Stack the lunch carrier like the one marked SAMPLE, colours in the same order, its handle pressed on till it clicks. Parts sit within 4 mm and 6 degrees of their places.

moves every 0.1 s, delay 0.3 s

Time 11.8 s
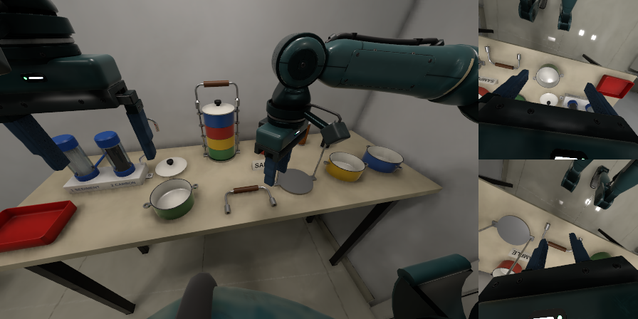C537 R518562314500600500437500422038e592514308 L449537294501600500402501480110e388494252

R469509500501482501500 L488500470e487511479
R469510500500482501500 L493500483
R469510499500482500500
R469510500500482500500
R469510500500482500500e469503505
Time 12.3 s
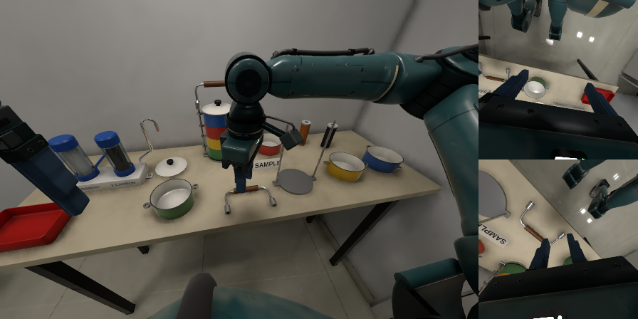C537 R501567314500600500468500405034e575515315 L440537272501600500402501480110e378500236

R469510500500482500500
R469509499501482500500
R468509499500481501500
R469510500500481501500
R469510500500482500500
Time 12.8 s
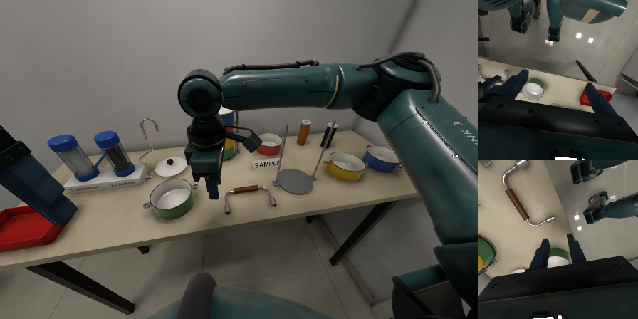C537 R482573314501600500505500400034e554518320 L440537270501600499402501480110e377501235

R469510500501482500500
R470509500501482501500
R472510499500483501500e472505495
R480511500500488500500e480505496
R488511500500494500500
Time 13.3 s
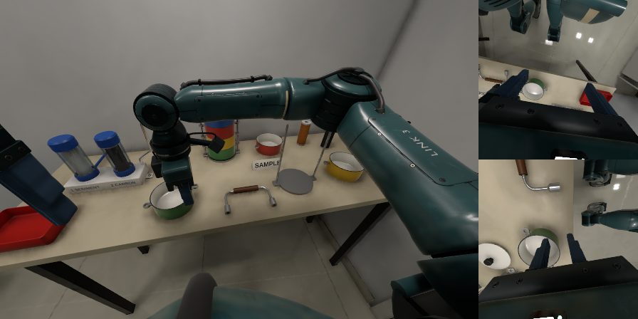C537 R467578314501600500536500407034e541523320 L440537270501600499402501480110e377501235

R495508500
R499505500
hold
hold
R500500500500499500500
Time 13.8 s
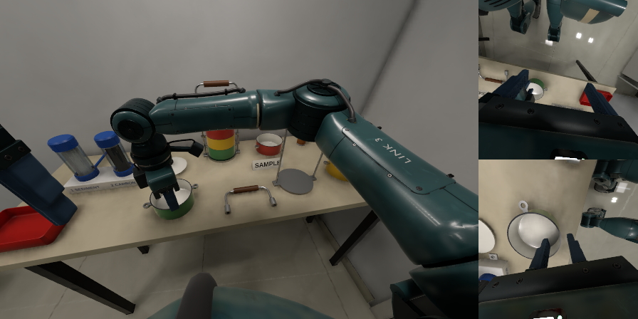C537 R457583314500600500553500415034e532526318 L440537270501600499402501480110e377501235

hold
hold
R502506501500501500500
R504512502501502500500
R503516502
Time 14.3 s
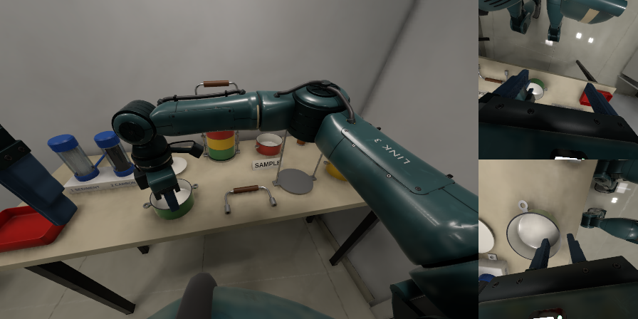C537 R457583314500600500554500416034e532526318 L440537270501600499402501480110e377501235

R501514500
R500508500
R500503500
hold
hold
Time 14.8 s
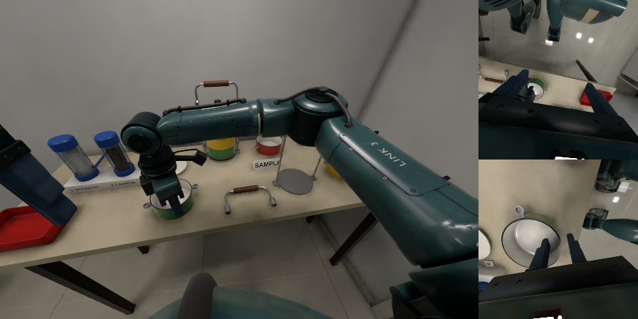C537 R458589314500600501552500415034e533529319 L440537270501600499402501480110e377501235

R500505500
R501510500499500501484
R501511500
R500509500
hold
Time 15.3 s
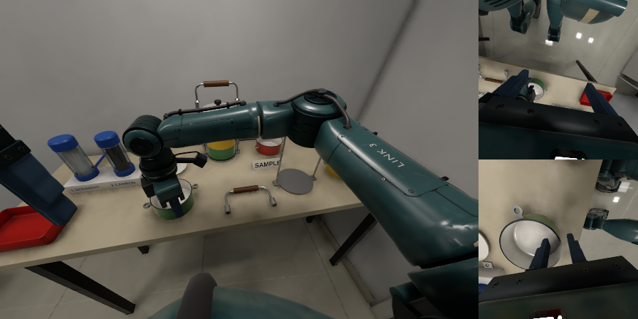C537 R458591314500600501552500415034e532530319 L440537271501600499402501480110e377501235

hold
hold
R500500500500500500482
hold
hold
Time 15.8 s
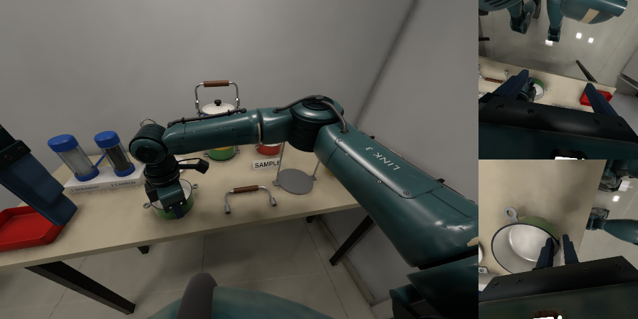C537 R458595314499600500552500415018e533532320 L440537271501600499402501480110e377501235

hold
hold
hold
R501495500
R501486500e501490499
R503475500e504485499
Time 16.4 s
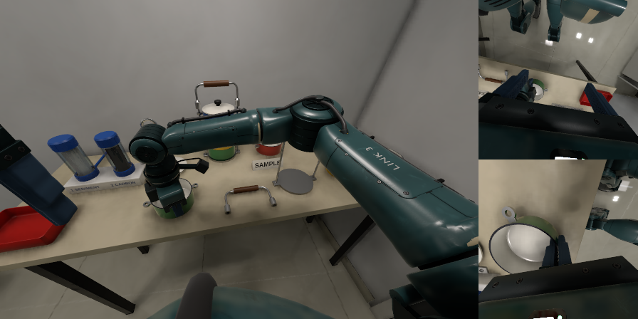C537 R458594314499600500552500415004e533532320 L440537271501600499402501480110e377501235

R506465499e508481499
R510459498500501500500e510478498
R512456497500502500500e511476497
R512455497
R512456497500501500500
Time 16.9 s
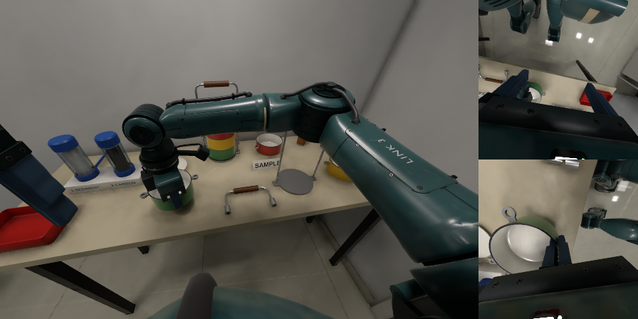C537 R461580314499600500552500414004e536524319 L440537271501600499402501480110e377501235

R511462498
R509469498500501500500
R505479499
R502491500500501500500
hold
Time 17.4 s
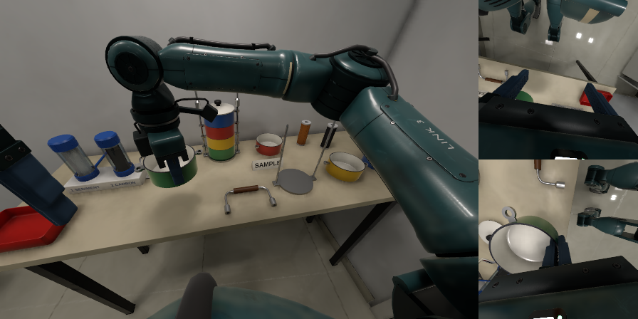C537 R467559312499600500550500413004e542514317 L440537270501600499402501480110e377501235

R500500500
hold
B501498499
B506493494
L501500500 B513487488
B519480482
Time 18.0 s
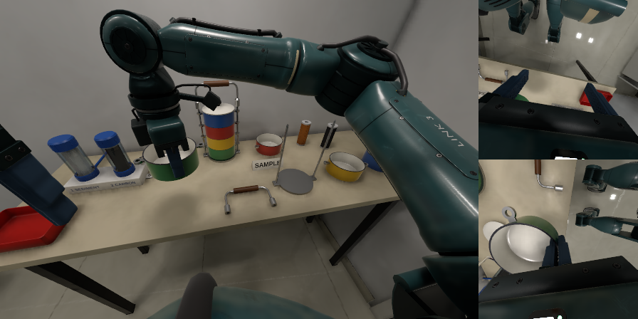C537 R468557312499600499549500413004e542513317 L440537271501600499402501480110e377501235

B524473477
B528469474
B531466472
B532465470
B532466470
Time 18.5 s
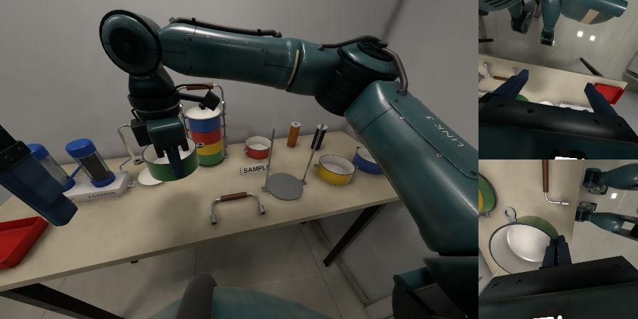C537 R468557312500600500549500413004e542513317 L440537270501600499402501480110e377501235

B530469472
B526472476
B521477480
B516483485
B509490491
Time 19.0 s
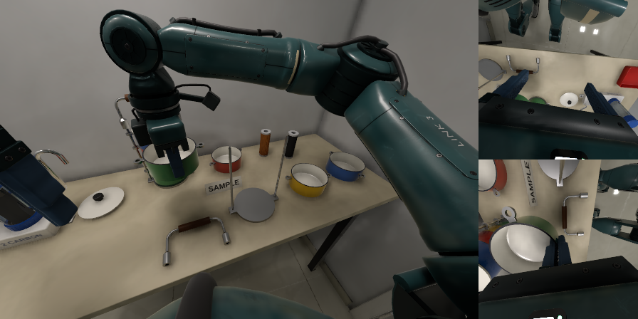C538 R468557312499600499549500413004e542513317 L440537270501600499402501480110e377501235

hold
hold
hold
hold
hold
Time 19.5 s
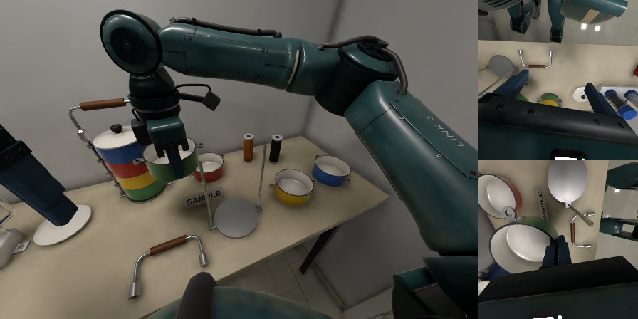C538 R468557312499600499549500413004e542513317 L440537270501600499402501480110e377501235

hold
R502488500500501500500
R505475500500502500500
R508461500501504500500
R513454501501505500500e509472488
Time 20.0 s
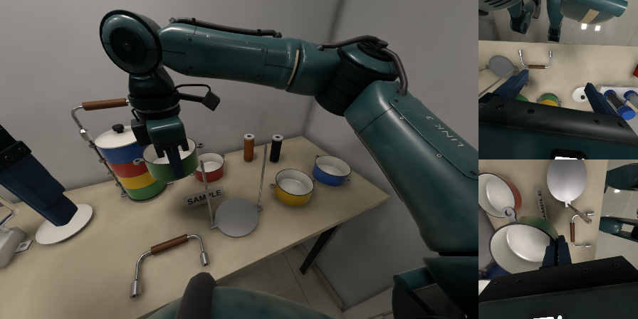C537 R468556312500600499549500413004e542513317 L440537270501600499402501480110e377501235

R523455501500505500500e520468486
R535464501500505500500e532471486
R543484501500505500500e542483490
R546503501500504500500e546497496
R536510501500503500500e537505500
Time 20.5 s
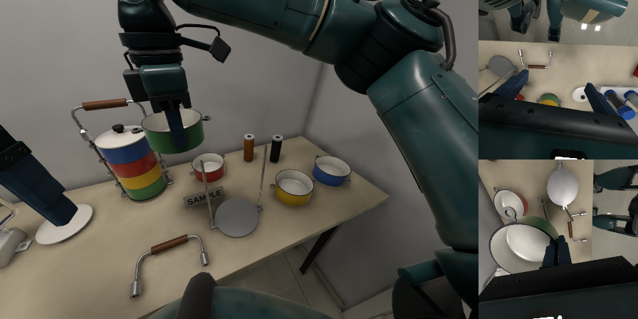C537 R474537312500600500543500410004e547502312 L440537270501600499402501480110e377501235

R524508500500502499500e523505500
R512505500
R506503500500501500500
R503501501
hold
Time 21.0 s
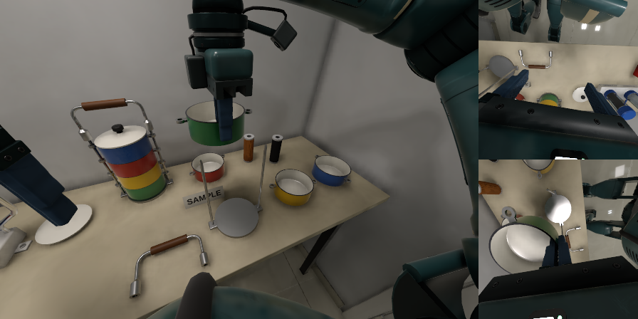C537 R494536313500600500536500407004e566499310 L440537270501600499402501480110e377501235

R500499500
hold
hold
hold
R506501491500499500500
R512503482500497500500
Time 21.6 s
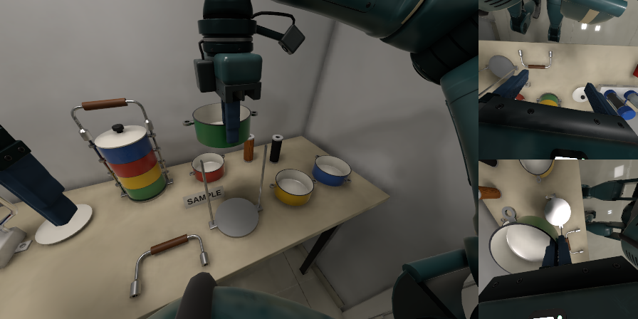C537 R496537313500600500536500407004e568500310 L440537270501600499402501480110e377501235

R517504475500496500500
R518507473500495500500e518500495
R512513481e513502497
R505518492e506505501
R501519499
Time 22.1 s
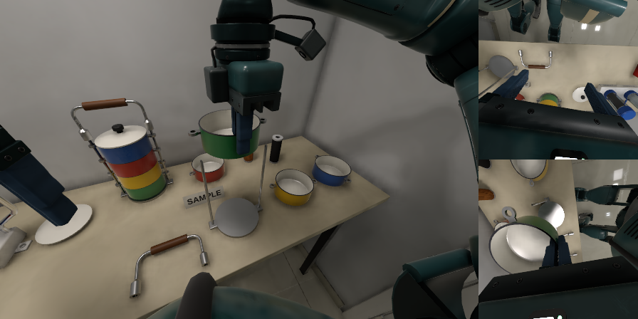C537 R501538305500600500540500408004e573501309 L440537270501600499402501480110e377501235

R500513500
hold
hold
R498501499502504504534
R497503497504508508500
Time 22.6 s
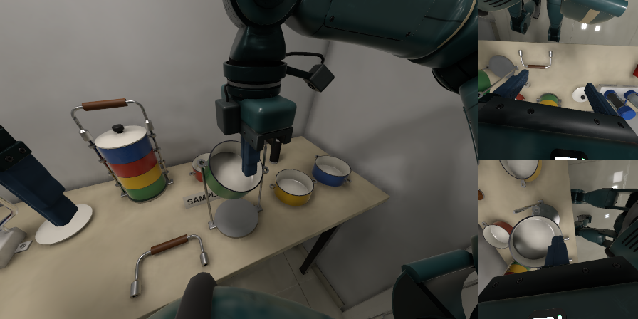C537 R504546301500600500542500409000e577503309 L440537270501600499402501480110e377501235

R496503496505511510500
R495503496506512511500
R495503496506512512500
R495502496506513512500
R495502496506513512500
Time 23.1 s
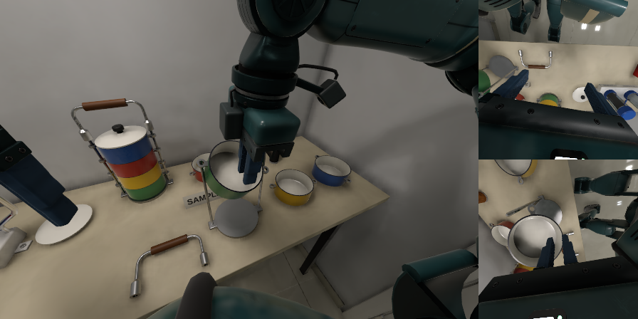C537 R502547300487599508527512404025e582503307 L440537270501600499402501480110e377501235

R495502496506512512500
R496503496506512512500
R496502496506512512500e508493490
R497502497505511510500
R497501498504509508500
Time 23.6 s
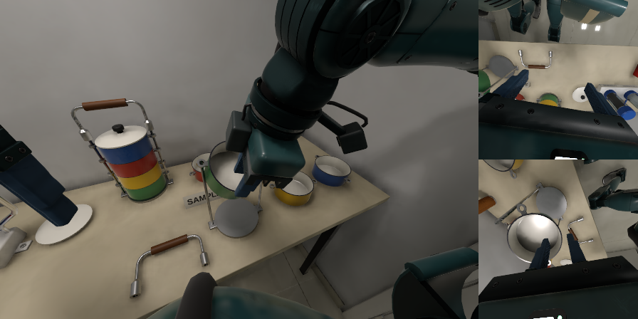C537 R499549298470593523502525403034e588503304 L440537270501600499402501480110e377501235

R498501499
R500501500501501501500
R500500500
hold
R500501501
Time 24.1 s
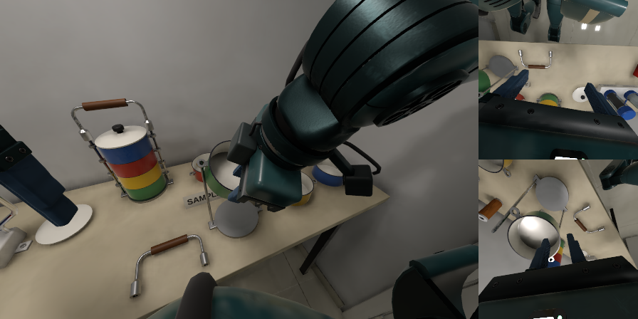C537 R498550296462586535484531406034e590500301 L440537270501600499402501480110e377501235

R497508504501501500500
R493516508502501499500
R491520509502501499500
R492519509501501500486
R493516507
R494513506
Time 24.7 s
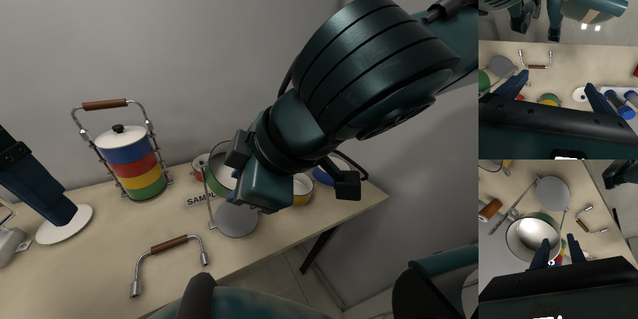C537 R497553298463585537483533407034e588501303 L440537270501600499402501480110e377501235

R497508504
hold
R500500500501500500500
R500500499501500500480
R500500500
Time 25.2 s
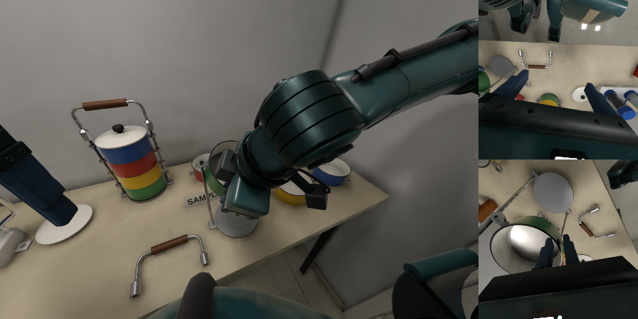C537 R493561302463585538482533407020e583503307 L440537270501600499402501480110e377501235

hold
hold
hold
hold
R501499500499500499500
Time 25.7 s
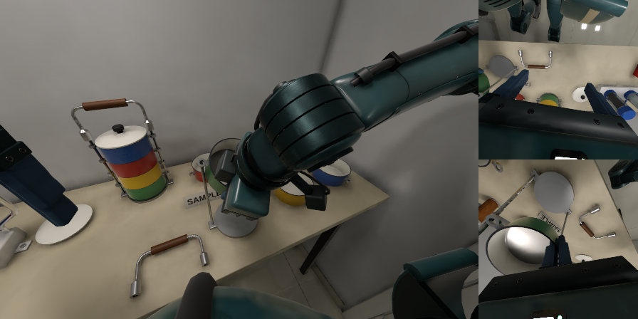C537 R493561302463585538482534408004e583503307 L440537270501600499402501480110e377501235

R502496499496500496500
R503492498494500494500
R503488497493500493500
R503486497493499492500
R504483498493499492500
R504481498493499492500e495491496
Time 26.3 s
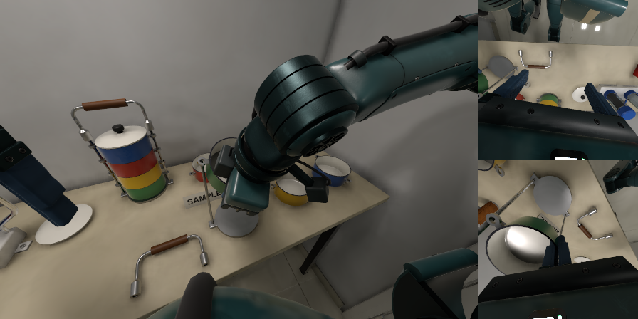C537 R494559301468589533484530406004e582503307 L440537270501600499402501480110e377501235

R504477498492499492500
R504474498491499491500
R503471500490499490500
R502471503490498489500
R496480512492493491500
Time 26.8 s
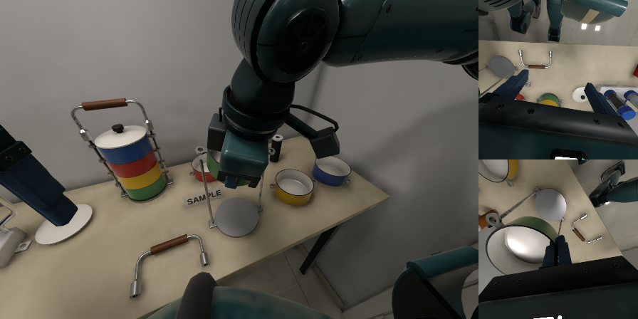C537 R496550300481596519489518402004e580499305 L440537270501600499402501480110e377501235

R491489522495488493500
R491496523497488495500e482503507
R492498518499490497500
R495499510500494499500
R498500506500497499500
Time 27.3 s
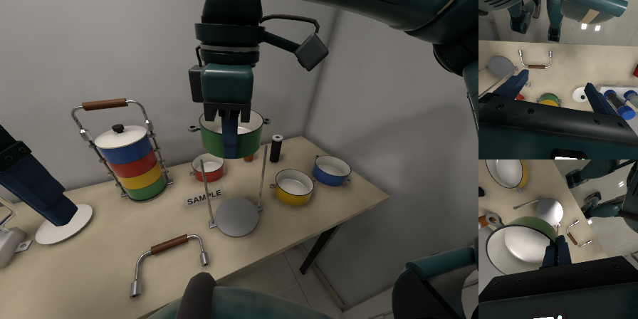C537 R495538305497600502502502400004e570498308 L440537270501600499402501480110e377501235

R499500503
hold
R500499500
hold
hold
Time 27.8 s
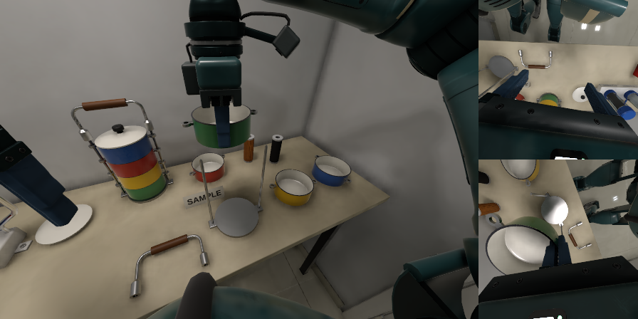C537 R493537310500600500513500401004e565498309 L440537270501600499402501480110e377501235

hold
R505501491500501500500
R511503482500502500500
R514507477500503501500
R514512478500503500500
R509518486500502500500e510502499
R503520495e505504501
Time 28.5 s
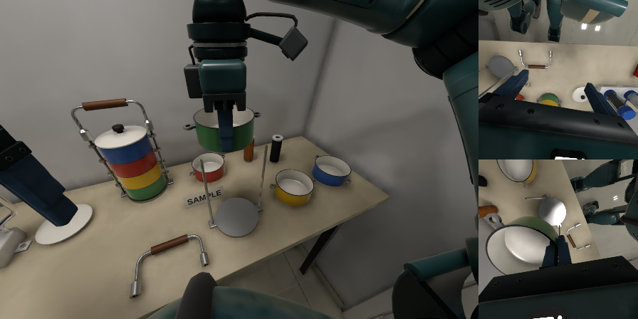C537 R496538305500600500510500401004e570499308 L440537270501600499402501480110e377501235

R500518500
R500514501
R500512500
R500513500
R500517500
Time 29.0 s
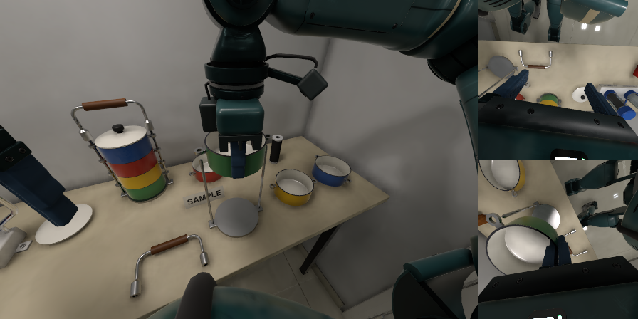C537 R499547300500600500508500400004e573500309 L440537270501600499402501480110e377501235

R500523500
R500533500e499511506
R500541500e498514508
R500545500e497517509
R500545500e496518509
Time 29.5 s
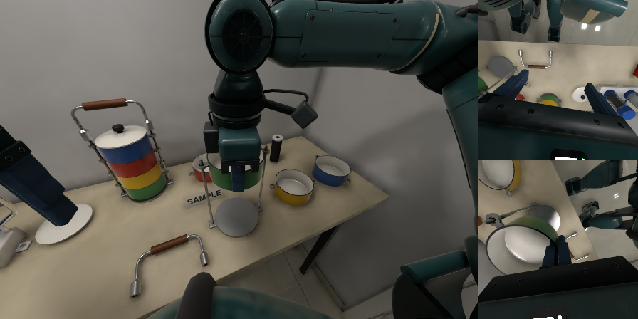C537 R499558300500600500508500400004e573505312 L440537270501600499402501480110e377501235

R500544500e495519509
R500542500e494519509
R500535500e495516507
R501526499e496512505
R500518500e497508503
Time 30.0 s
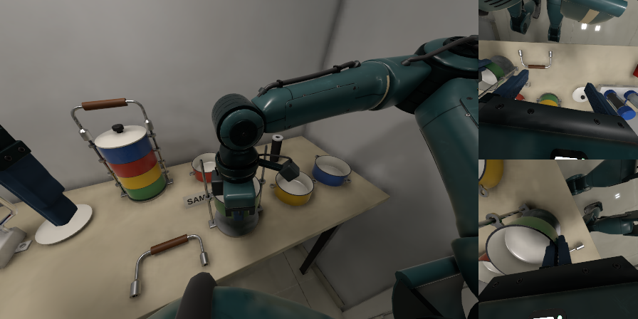C537 R499580301500600500508500400004e571513316 L440537270501600499402501480110e377501235

R500513500
hold
R500501500
hold
hold
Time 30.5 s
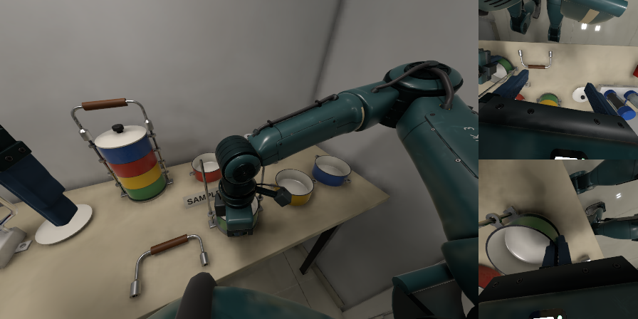C537 R499594300500600500508500400004e569520319 L440537270501600499402501480110e377501235

R500500500500500500524
hold
hold
hold
hold
hold
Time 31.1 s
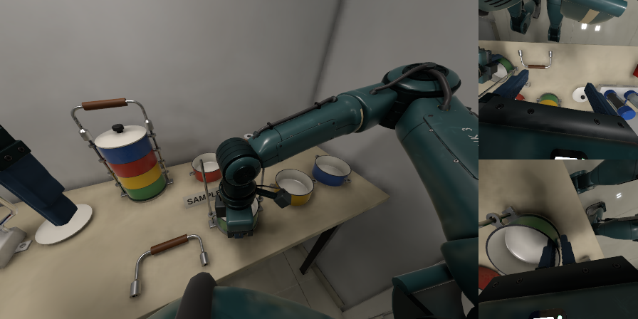C537 R499594300500600500508500400017e569520319 L440537270501600499402501480110e377501235

R500493500
R500482500
R506470500500500500506
R517462500500499500500
R529460499500498500500
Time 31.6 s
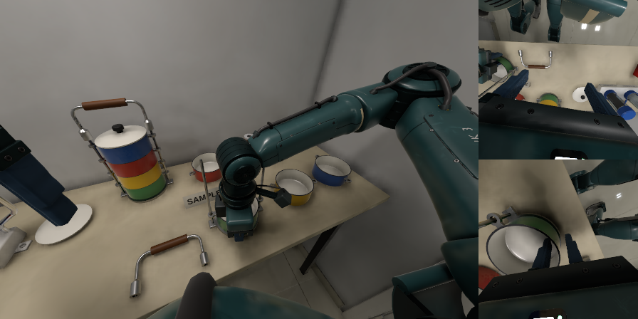C537 R499593300500600500508500400028e569520318 L440537270501600499402501480110e377501235

R539463498500498499500e544488479
R544468501500498499500e548493475
R545471506500497500500e549501472
R544478516499497500500e545511474
R541489529499497499500e537515478
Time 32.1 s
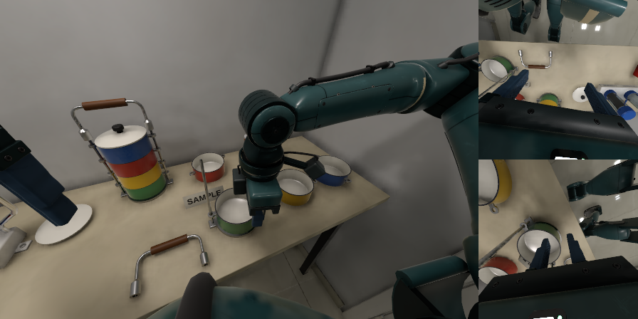C537 R513572300500600501510501401034e589512308 L440537270501600499402501480110e377501235

R536500539500497499500
R531508544500497499500
R529519540500498499500
R528532531500498499500
R523536520501498499500
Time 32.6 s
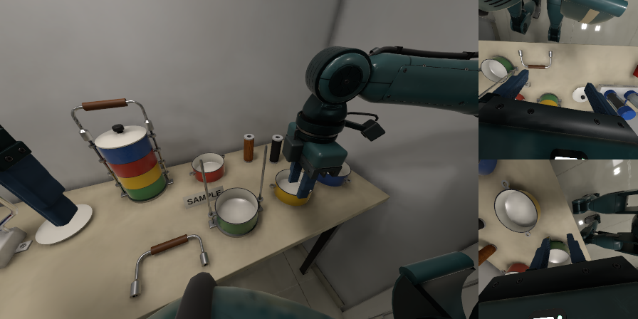C537 R534565313499600500516500401034e608520298 L440537270501600499402501480110e377501235

R515530510
R507520504
R502511501500500500500
hold
R500501500
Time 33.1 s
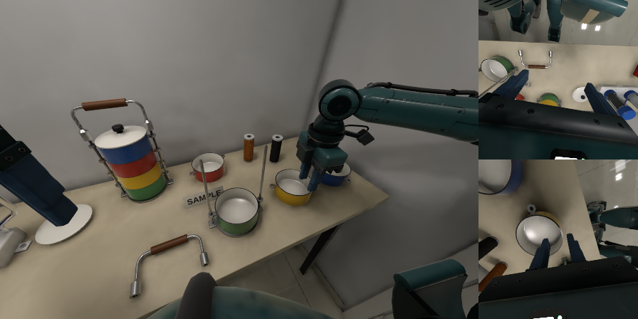C537 R545579325500600500519500402034e613528295 L440537270501600499402501480110e377501235

hold
hold
R495508496500502500500
R491515493500505500500
R493519495e495501505
R498519499
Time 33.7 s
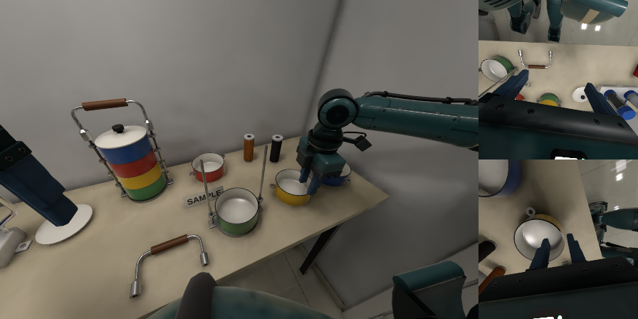C537 R545582326500600500519500402034e613529294 L440537270501600499402501480110e377501235

R500512500500500500500
hold
R499500500
hold
R500501500500500500484
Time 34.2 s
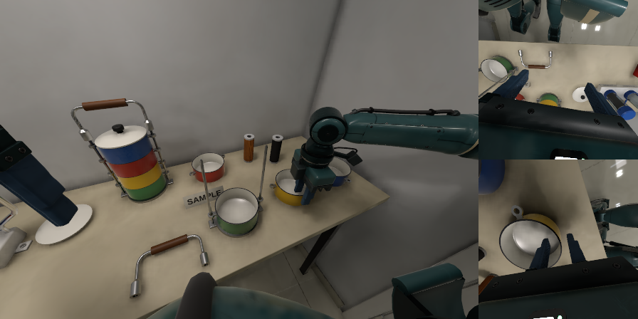C537 R543590324500600500514500401034e612531296 L440537270501600499402501480110e377501235

R500509500
R500515500
R500512500
hold
hold
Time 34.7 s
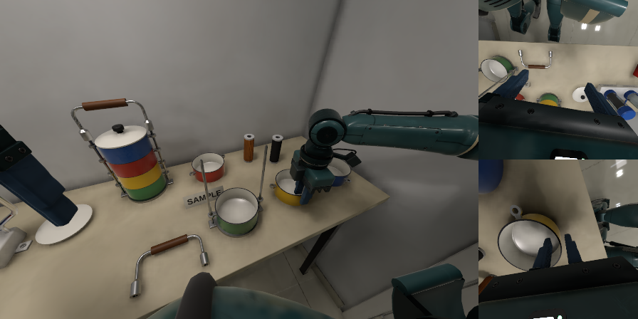C537 R543592324500600500514500401021e612531296 L440537270501600499402501480110e377501235

R500500500500501501482
hold
R500500500500500500500
hold
R500498500
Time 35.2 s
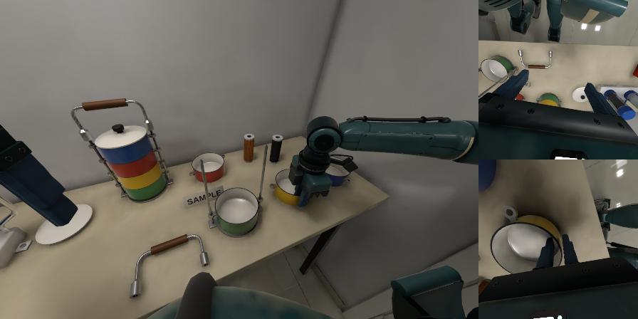C537 R543595324500600500514500401016e612533296 L440537270501600499402501480110e377501235

R500487500
R499474500
R497460499500498500500
R494450497500497500500e496480500
R493445497500496500500e493477501
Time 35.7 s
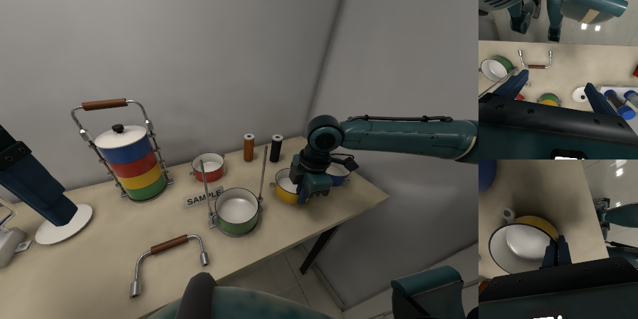C537 R543593324500600500514500401004e612532296 L440537270501600499402501480110e377501235

R493444497500496500500e491477502
R493444497500496500500e490477502
R493444496501497500500
R491445495501497500500
R486448493500496500500
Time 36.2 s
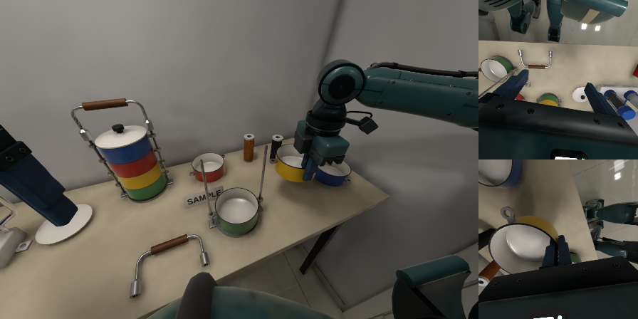C537 R540564322500600500520500402004e608520297 L440537270501600499402501480110e377501235

R476455488500496500500e476472506
R466464483500496500500e471471507
R458478478500496500500e467474509
R454492476500496500500e465479510
R453504475500496500500e465484510
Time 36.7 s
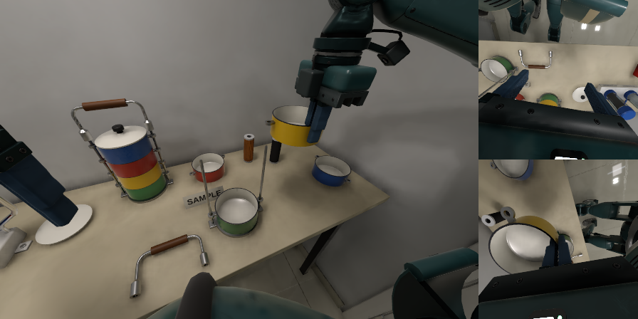C537 R531537317500600500527500404004e597506299 L440537270501600499402501480110e377501235

R456510477500497501500e466488509
R466510482500498501500e474492506
R478507488500498501500
R488504494
R494502498
